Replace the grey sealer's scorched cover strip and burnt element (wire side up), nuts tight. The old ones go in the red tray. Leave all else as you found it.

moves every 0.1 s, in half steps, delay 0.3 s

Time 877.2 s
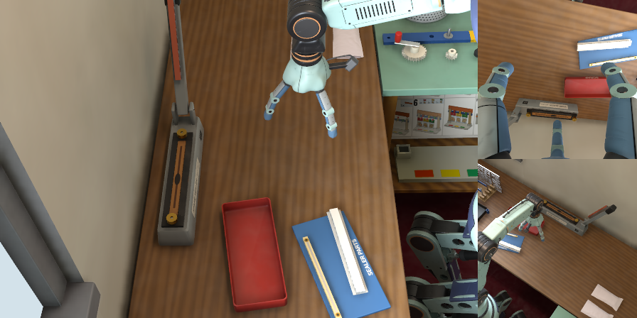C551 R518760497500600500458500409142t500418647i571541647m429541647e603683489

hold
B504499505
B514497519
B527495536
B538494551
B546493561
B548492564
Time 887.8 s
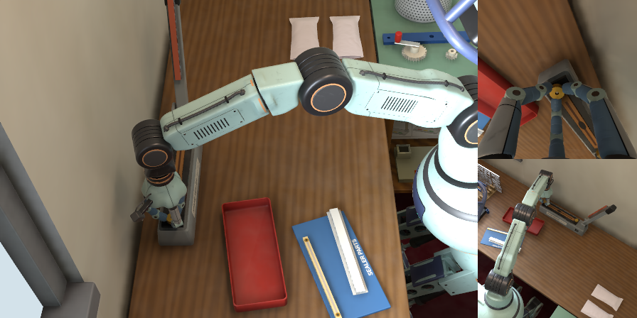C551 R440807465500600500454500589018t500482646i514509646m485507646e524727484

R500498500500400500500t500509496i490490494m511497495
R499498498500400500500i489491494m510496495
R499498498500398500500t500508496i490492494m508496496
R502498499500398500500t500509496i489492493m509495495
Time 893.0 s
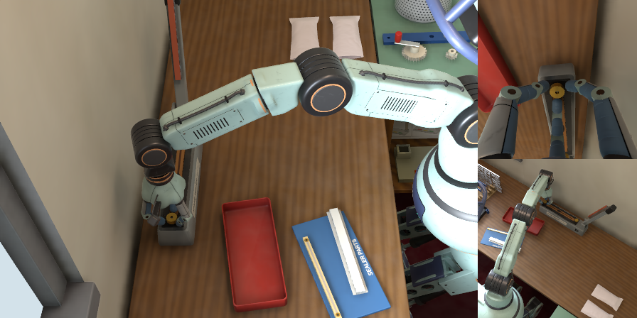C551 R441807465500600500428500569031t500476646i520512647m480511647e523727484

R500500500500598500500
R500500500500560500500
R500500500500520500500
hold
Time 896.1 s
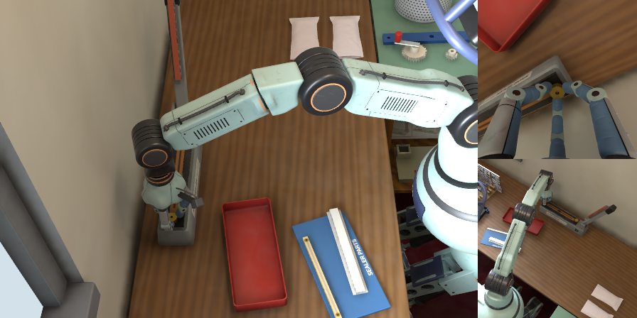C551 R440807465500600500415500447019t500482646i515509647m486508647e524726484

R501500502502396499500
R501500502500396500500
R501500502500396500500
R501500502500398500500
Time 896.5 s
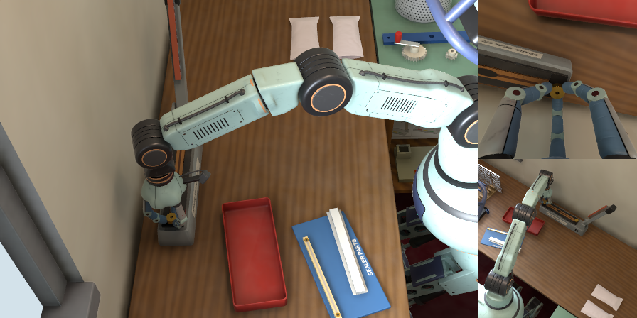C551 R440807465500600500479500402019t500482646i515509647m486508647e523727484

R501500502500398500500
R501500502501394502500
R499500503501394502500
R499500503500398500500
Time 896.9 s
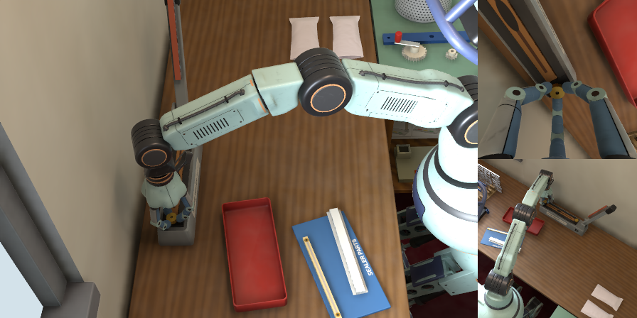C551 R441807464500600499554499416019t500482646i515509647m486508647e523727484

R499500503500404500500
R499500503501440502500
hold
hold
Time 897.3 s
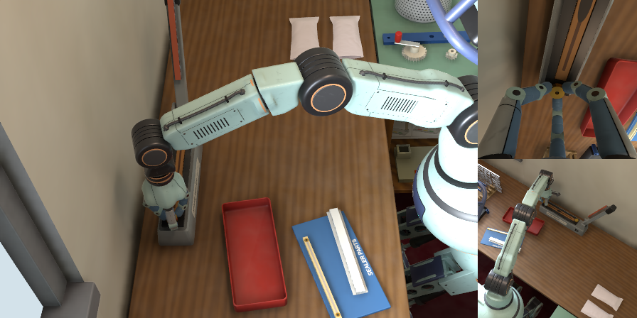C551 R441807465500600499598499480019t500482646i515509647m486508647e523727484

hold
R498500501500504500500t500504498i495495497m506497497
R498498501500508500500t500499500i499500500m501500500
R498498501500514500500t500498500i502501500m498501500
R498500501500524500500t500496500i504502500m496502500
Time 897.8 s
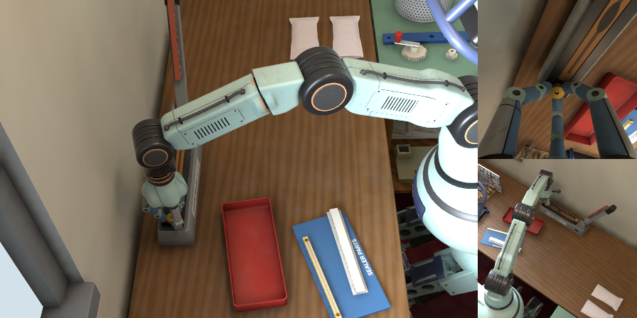C551 R441807465500600500600500497019t500482646i515509647m486508647e524726484

R498500501500554500500t500496500
R500500500500586500500t500497500i503502500
R500500500500600500500t500499500i502501500m497501500
R500500500500604500500
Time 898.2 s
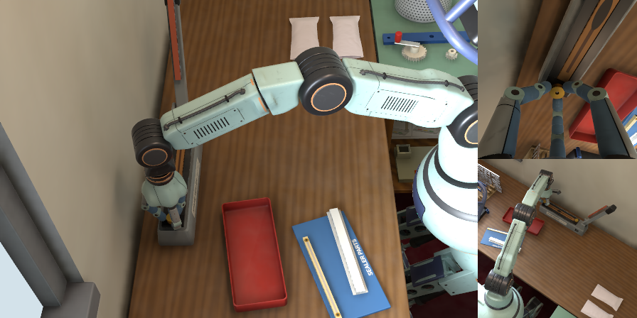C551 R441807465500600500599500486023t500480647i517510647m484510647e524727484

R500500500500604500500
R500500500500604500500
R500500500499604498500
R500500500499602498500
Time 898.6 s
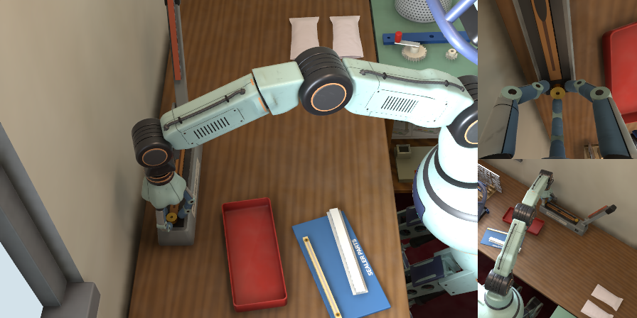C551 R440807465500600500566500425030t500477647i519511647m480511647e524726484

R500500500500602500500
R502500499500604500500
R500500500500604500500
R500500500500602500500
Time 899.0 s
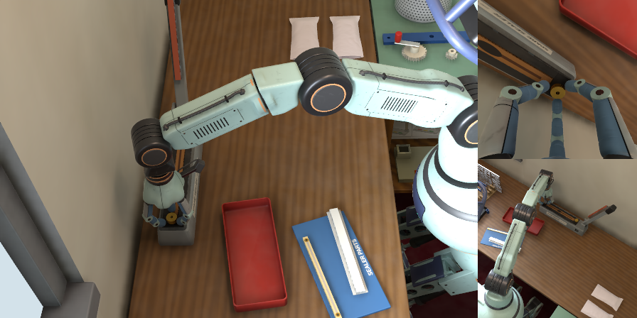C551 R440807465500600500493500400030t500477647i520511647m480511647e523727484

R500500500500602500500
R500500500500602500500
R500502500498604501500
R500500500498604501500
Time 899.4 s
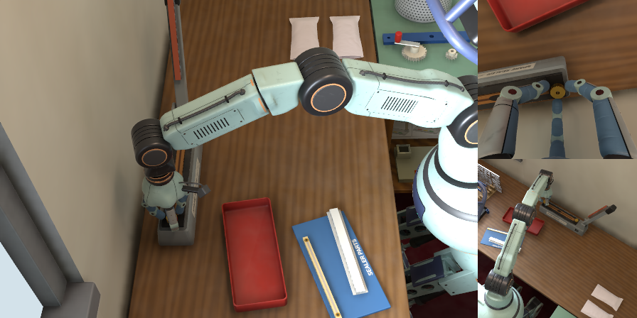C551 R441807465500600500424500435030t500477647i520511647m480511647e524727484

R500500500500604500500
R500500500500602500500
R500500500500604500500
R500500500500604500500
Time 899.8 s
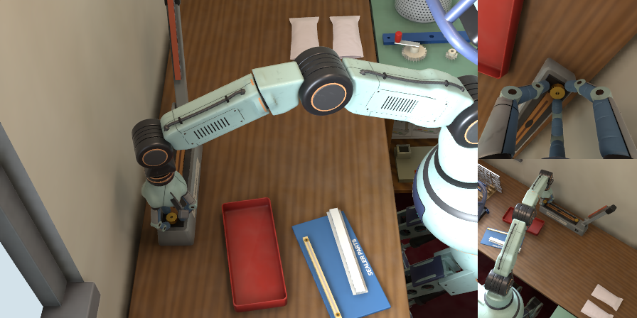C551 R441807465500600500400500508030t500477647i520511647m480511647e524726484

R500500500500604500500
R500500500498602501500
R500500500498602501500
R500500500500596500500
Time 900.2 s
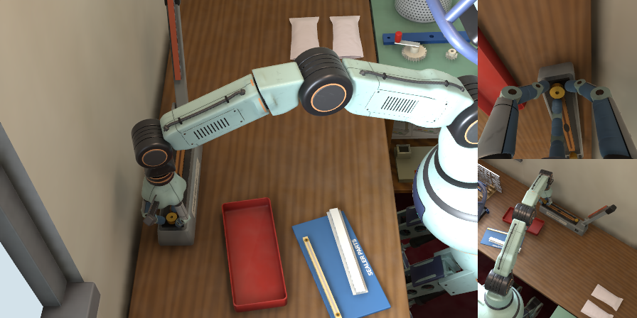C551 R441807465500600500435500576030t500477647i520511647m480511647e524727484

R500500500500560500500
R500500500500520500500
hold
hold
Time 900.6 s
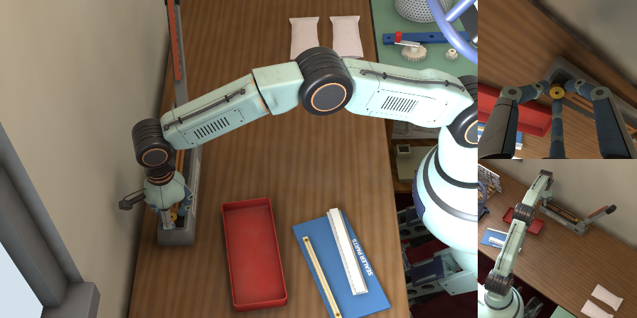C551 R441807465500600500506500600030t500477647i520511647m480511647e524727484

R500500500500496500500t500505500i495497500m505497500
R500500500500492500500
R500500500500490500500t500505500m505497500
R500500500500484500500t500505500i495497500m506497500
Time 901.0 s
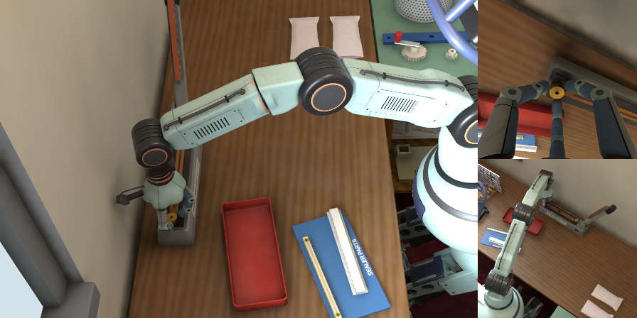C551 R441807465500600500515500599030t500477647i520511647m480511647e524726484

R500500500500452500500t500500499i499499500m503499500
R500500500500416500500t500504498i495497497m505497497
R500502500500398500500t500507496i491494494m510495494
R500500500500396500500t500510496i488492493m512494493
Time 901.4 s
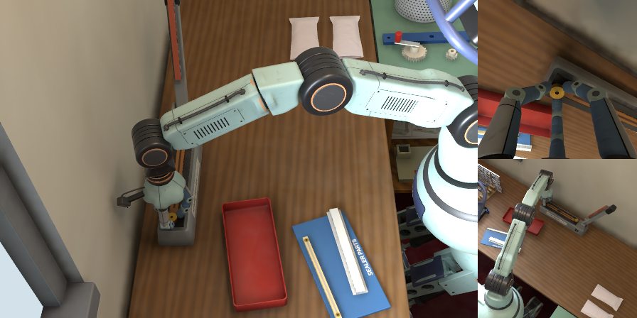C551 R441807465500600500507500600021t500481647i516509647m484509648e524726484

R500500500500396500500
R500500500500396500500
R500498500500396500500
R500500500500396500500i489492494
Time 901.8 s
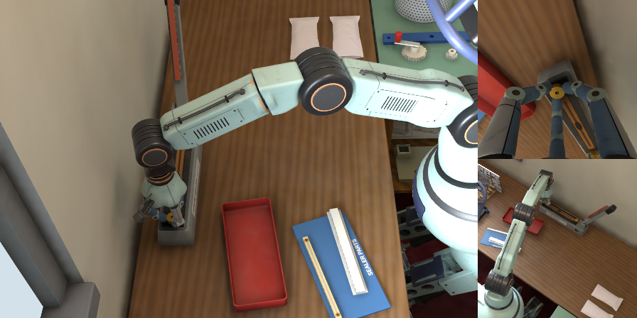C551 R441807465500600500440500580019t500482646i515509646m485508647e524726484

R500500500500396500500
R500500500500396500500
R500500500501396502500
R501500502501396502500
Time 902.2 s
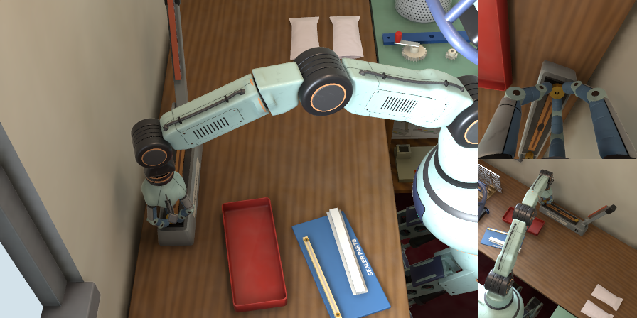C551 R440807465500600500401500513019t500482646i514509646m485508647e523727484

R501500502502396499500
R500500500502396499500
R500500500500396500500
R501500502500396500500
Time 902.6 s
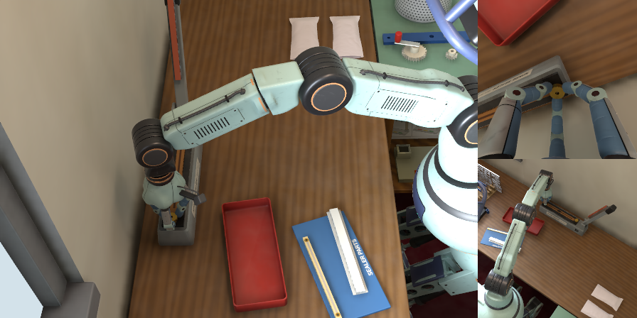C551 R440807465499600500421499438018t500482646i515509646m485508647e524726484

R501500502500396500500
R500500500500396500500
R500500500500396500500
R500500500501398502500
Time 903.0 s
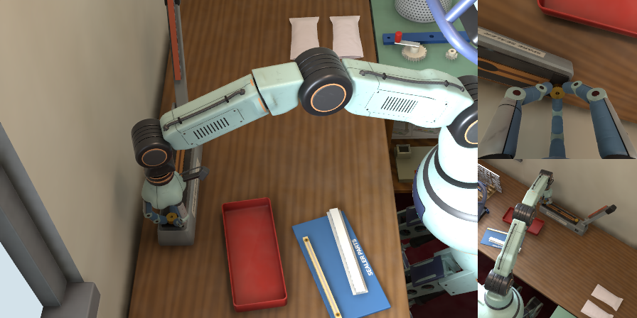C551 R441807465500600500489500401018t500483646i515509647m485508647e523727484

R500500500501396502500
R500500500500396500500
R498500501500394500500
R499500503500404500500
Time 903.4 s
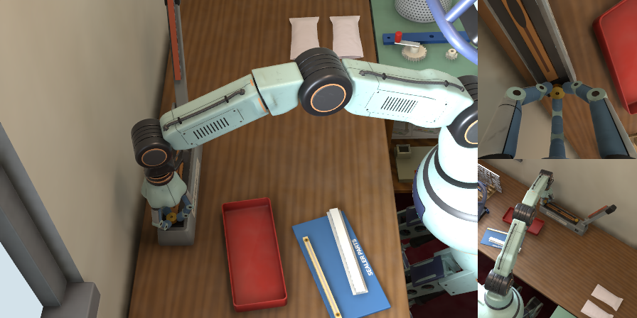C551 R441807465500600500563500422018t500483646i515509647m485508647e524727484

R500500500500438500500
R500500500
Ri490491494m512495494
hold
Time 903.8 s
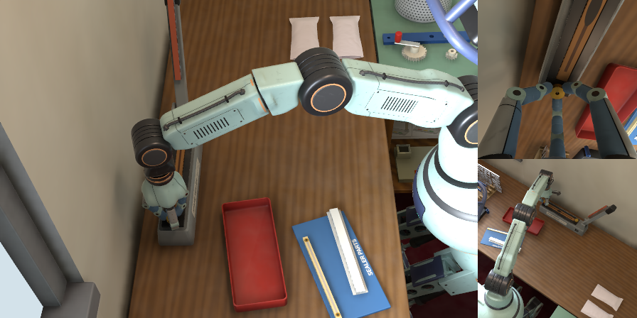C551 R441807465500600500599500488019t500483646i514509646m485508647e523727484

Rt500506498i492493496m509496496
R498500501500504500500t500502499i497498499m503498499
R498498501500508500500t500499500i501501500m499500500
R500500500500512500500t500497500i502502500m497501500
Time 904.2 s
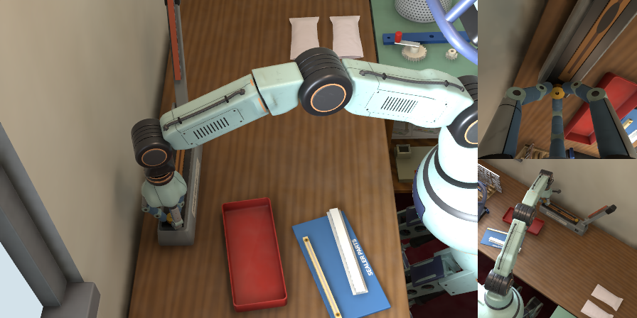C551 R441807465500600500600500497018t500483646i515509646m485509647e523727484

R500500500500522500500t500495500i504502500m496502500
R500500500500554500500
R500500500500586500500t500498500i503502500m497501500
R500500500500600500500
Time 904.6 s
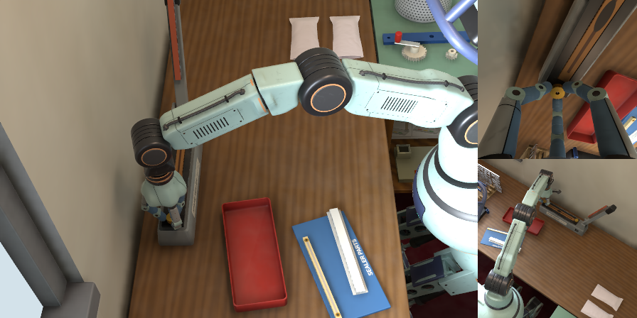C551 R441807465500600500600500492022t500481646i516510647m483510647e523727484

R500500500500602500500i501500500m499501500
R500500500500604500500t500499500
R500500500500604500500
R500500500500602500500
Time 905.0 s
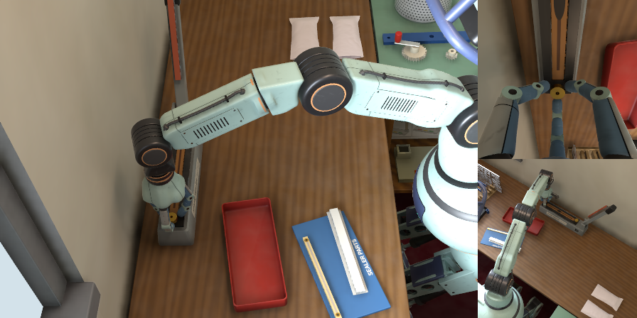C551 R440807465500600500579500439030t500477646i519512647m480511647e524727484

R500500500500602500500
R500500500500604500500
R500500500499604498500
R500500500499604498500
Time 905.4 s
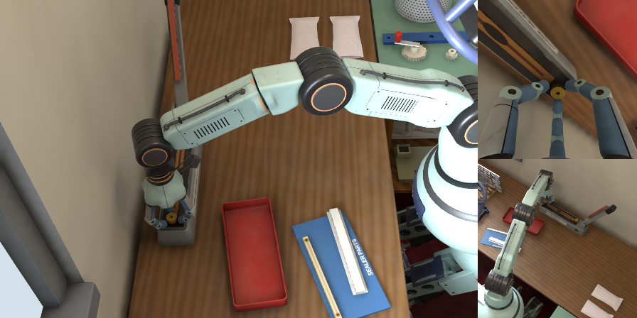C551 R440807465500600500513500401031t500477646i520511647m480512647e524726484

R500500500500604500500
R500500500500602500500
R500500500500602500500
R500500500500602500500
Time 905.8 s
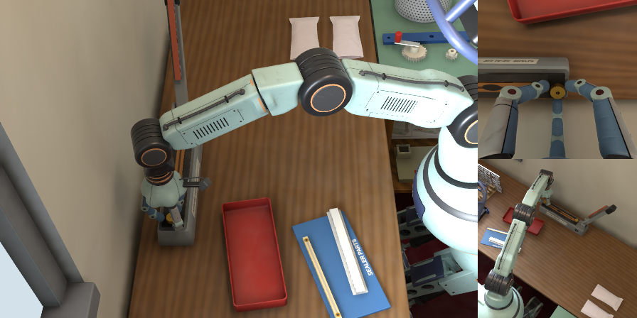C551 R440807465500600500438500422031t500476646i520511647m480512647e523727484

R500500500500602500500
R500500500498604501500
R500500500498602501500
R500500500500604500500
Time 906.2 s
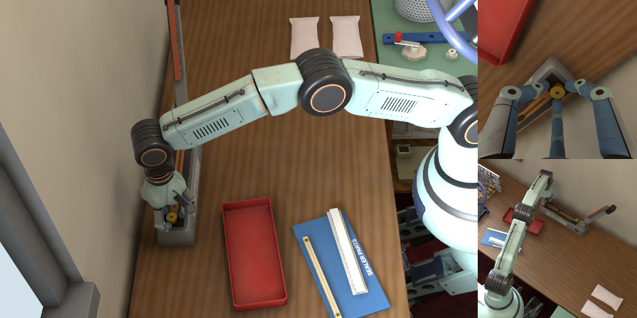C551 R440807465500600500401500488031t500476646i520511647m480512647e523727484

R500500500500604500500
R500500500500604500500
R500500500500602500500
R500500500500602500500
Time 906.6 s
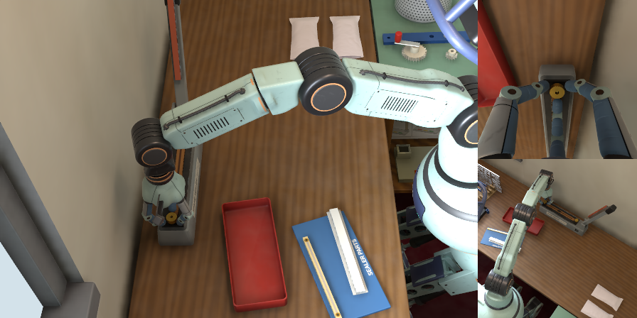C551 R440806465500600500421500562031t500476646i520511647m480512647e523727484

R500500500500596500500
R500500500500560500500
R500500500500522500500
hold
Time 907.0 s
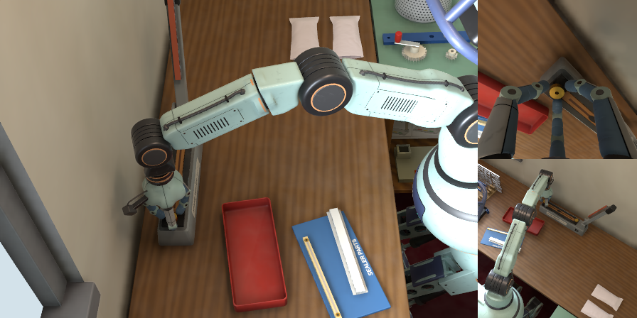C551 R440807465500600500488500599031t500476646i520511647m480512647e524727484

hold
R500500500500496500500t500505500i495497500m505497500
R500500500500492500500
R500500500500490500500t500505500i495497499m505497499
